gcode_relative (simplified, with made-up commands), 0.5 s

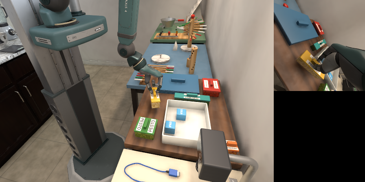R 439 123 91, 12 -19 -97, 83 56 0, 0, tips 15 36 124, 16 59 125, 6 44 65. Base. Camera 746 -420 538, -49 65 -58, 83 56 -7

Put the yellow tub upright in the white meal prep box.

G91 G1 X81.7 Y-23.3 Z38.2 A3.1 B1.8 C-10.8 S0.0
M100 (middle) 0.0 1.1 -1.1
